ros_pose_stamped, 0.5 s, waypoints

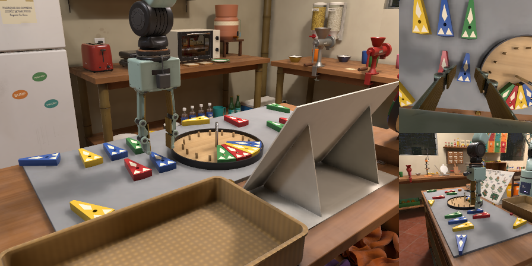R 795 172 83, 0 0 -100, -4 -100 0, 62. Base. Camera 6 592 431, 76 -55 -34, -59 -81 -1
pose: {position: {x: 0.7953, y: 0.1722, z: 0.0826}, orientation: {x: 1.000, y: -0.018, z: 0.000, w: 0.002}}
gripper: {position: 0.0621}
base: {forward: 0.0000, left: 0.0000, turn_left: 0.000}

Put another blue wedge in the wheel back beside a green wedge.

pose: {position: {x: 0.7948, y: 0.1722, z: 0.0520}, orientation: {x: 1.000, y: -0.019, z: 0.000, w: 0.002}}
base: {forward: -0.0001, left: 0.0000, turn_left: 0.000}
